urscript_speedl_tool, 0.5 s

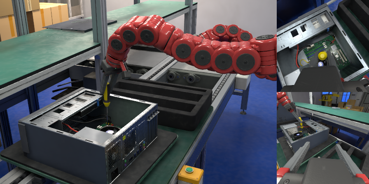R 144 391 1376, -91 32 -28, -28 4 96, 80. L -123 439 1089, -29 89 36, 80 2 60, 23. Camera 1518, -1 38 92, 100 1 0

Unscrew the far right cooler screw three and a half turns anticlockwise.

speedl(in_tool([0.000, 0.000, 0.000, 0.00, 0.00, 0.00]), a=5) # right
rq_move(0) # right
speedl(in_tool([0.002, 0.000, 0.001, 0.53, -0.01, -1.10]), a=5) # left
rq_move(255) # left
